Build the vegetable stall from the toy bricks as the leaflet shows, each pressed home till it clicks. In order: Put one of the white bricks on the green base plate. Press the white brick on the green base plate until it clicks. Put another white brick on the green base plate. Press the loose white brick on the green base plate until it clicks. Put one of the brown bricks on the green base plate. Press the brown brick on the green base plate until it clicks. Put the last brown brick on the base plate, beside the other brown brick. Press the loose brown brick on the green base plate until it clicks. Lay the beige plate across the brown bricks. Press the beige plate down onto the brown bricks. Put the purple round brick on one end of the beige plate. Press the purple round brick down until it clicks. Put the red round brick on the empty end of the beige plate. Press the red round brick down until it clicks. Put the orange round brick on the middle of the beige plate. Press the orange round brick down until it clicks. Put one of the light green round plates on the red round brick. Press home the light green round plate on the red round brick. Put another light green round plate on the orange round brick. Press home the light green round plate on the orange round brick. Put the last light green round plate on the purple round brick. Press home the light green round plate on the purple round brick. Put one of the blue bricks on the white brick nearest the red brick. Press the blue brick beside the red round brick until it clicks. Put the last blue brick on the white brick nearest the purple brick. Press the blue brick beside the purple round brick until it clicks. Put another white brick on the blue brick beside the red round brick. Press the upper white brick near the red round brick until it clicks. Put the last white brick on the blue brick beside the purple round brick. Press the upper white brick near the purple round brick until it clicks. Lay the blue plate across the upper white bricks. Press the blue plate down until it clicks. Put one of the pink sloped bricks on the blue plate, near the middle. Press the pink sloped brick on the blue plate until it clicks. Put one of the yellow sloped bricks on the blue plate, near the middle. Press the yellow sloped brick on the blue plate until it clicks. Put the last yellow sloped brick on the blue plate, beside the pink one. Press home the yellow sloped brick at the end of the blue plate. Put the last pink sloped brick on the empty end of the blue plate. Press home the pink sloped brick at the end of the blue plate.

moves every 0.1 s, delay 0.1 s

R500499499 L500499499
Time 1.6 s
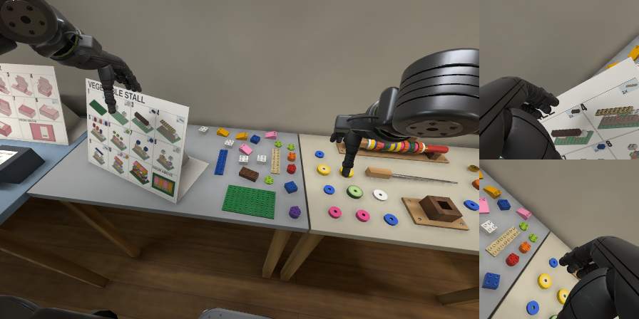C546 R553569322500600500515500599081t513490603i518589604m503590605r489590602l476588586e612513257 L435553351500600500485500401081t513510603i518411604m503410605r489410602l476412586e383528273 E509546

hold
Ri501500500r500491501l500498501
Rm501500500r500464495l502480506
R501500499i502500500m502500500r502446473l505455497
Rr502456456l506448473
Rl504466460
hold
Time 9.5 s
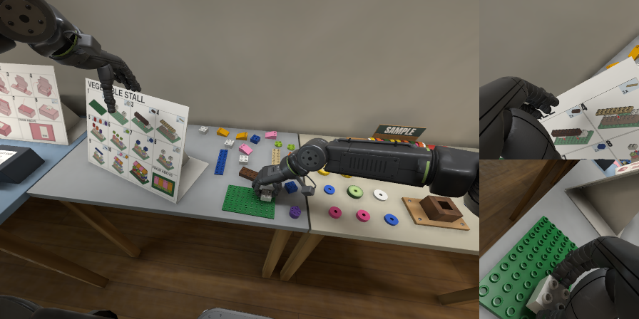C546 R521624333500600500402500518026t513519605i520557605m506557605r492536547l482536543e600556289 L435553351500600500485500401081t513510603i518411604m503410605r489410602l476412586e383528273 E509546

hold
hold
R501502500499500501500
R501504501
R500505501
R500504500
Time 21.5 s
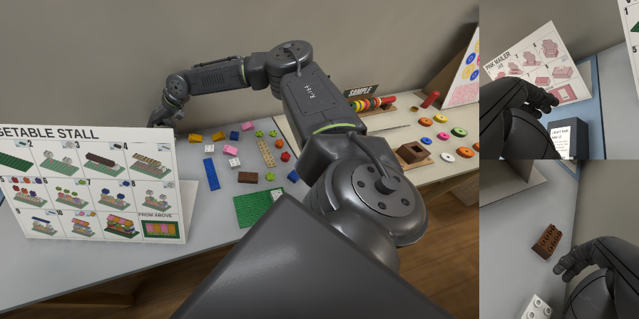C552 R437616370500600500400500497055t512505605i520573606m505573605r492534556l482533550e528551351 L365552248500600500572500431081t513510603i518411604m503410605r489410602l476412586e399526160 E454552

hold
R501501499
hold
hold
hold
hold
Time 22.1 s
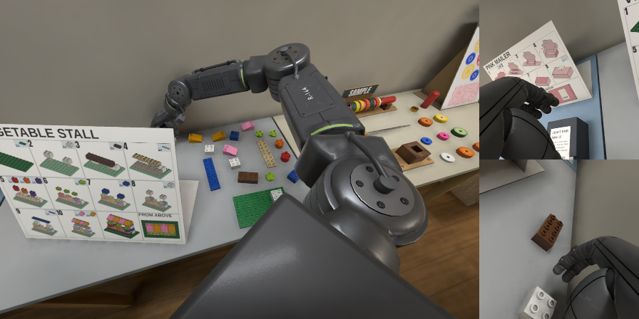C552 R437619371500600500400500500055t512505605i520573606m505573605r492534556l482533550e528552351 L365552248500600500572500431081t513510603i518411604m503410605r489410602l476412586e399526161 E454552

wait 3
R501506501t500505500i500497500m500495500
R501514503500499501500
R501519503i500497500m500495500
R501520502t500504500i500496500m500495500
R502515501t500504500m500495500
R501509500500500500500t500504500i500496500m500495500
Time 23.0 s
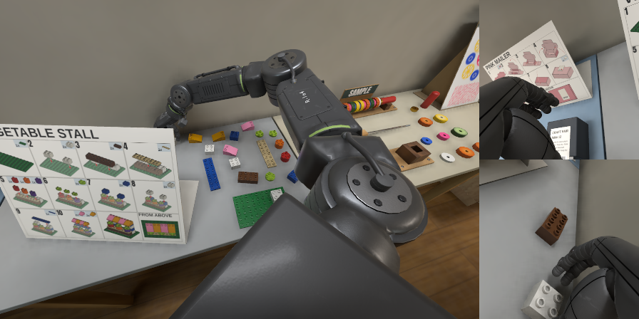C552 R437624372500600500400500499046t512510605i520570606m505567605r492534556l482533550e527555350 L365552248500600500572500431081t513510603i518411604m503410605r489410602l476412586e399526160 E454552

Rt500504500i500495500m500495500
R501501499t500504500i500495500m500495500
R501500499t500504500i500494500m500495500
Rt500504500i500494500m500495500
Rt500504500i500494500m500495500
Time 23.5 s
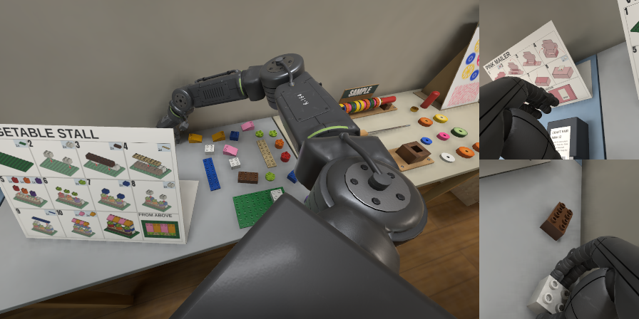C552 R438627372500600500400500499032t512516605i520563606m505559605r492534556l482533550e526557350 L365552248500600500572500431081t513510603i518411604m503410605r489410602l476412586e399526160 E454552

Rt500499500i500494500m501500500
hold
Rt501510498i500496499m500495498r500500499
R501498500t502521495i499493497m499491496r500500497l500500498
R501487500t503527493i499490497m499488496l501500498
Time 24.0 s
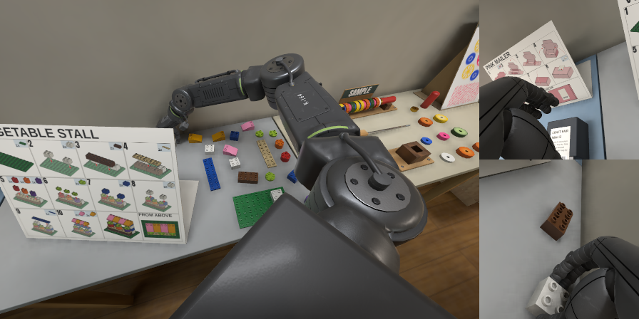C552 R438627372500600500400500499028t512516605i520557606m505557605r492534555l482533550e526557350 L365552248500600500572500431081t513510603i518411604m503410605r489410602l476412586e399526161 E454552

R503474498500498500500t502524493i499489497
R510462491500493500500r500500498l501500498e515482502
R520456481500485500500r500500498e525481501
R534462468500475500500i498488496r500500498l500500498e535487501
R546472457500465500500e542494499
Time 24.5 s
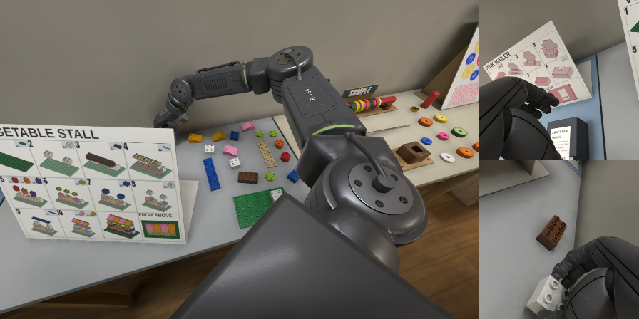C552 R441616369500600500401500490026t513519604i520557606m505557605r492534551l483533547e534551351 L365552248500600500572500431081t513510603i518411604m503410605r489410602l476412586e399526160 E454552

R554484450500459500500m500488495r500500498l500500498e545501497
R558492446499455500500e543504495
R560496445499454500500e539505494
R560498444499454499500i499489497r500501498l500501499e535504493
R561500444499454499500e532503492
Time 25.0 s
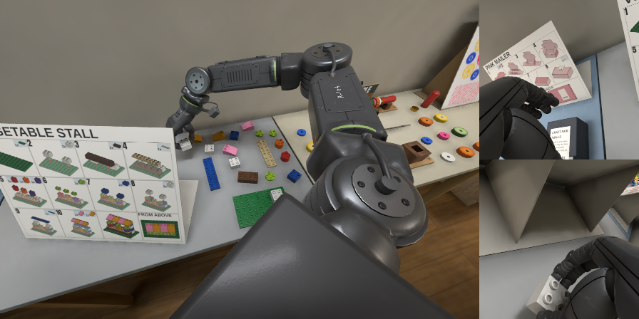C552 R461610350499600501420500440026t513518604i520557605m506557605r492534549l482533545e551551349 L365551248500600500572500431081t513510603i518411604m503410605r489410602l476412586e399526161 E454552

R561500444499454499500
R561500444499453499500
R561500444499453499500m499489496r499501499l500501499
R560501444499453499500
R560503445499454499500
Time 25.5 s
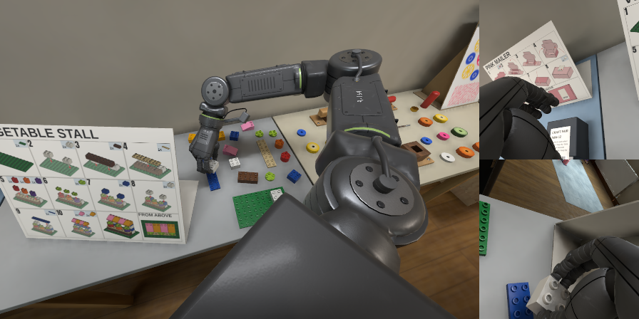C552 R485610328499600501470501405026t513518604i520557605m505557605r492535548l482534543e562553345 L365552248500600500572500431081t513510603i518411604m503410605r489410602l476412586e399526161 E454552

R555507449499458499500
R548512455499463499500e510503496
R535518468499473499500e503502499
R522521480499484499500e500503500
R511516490499492499500
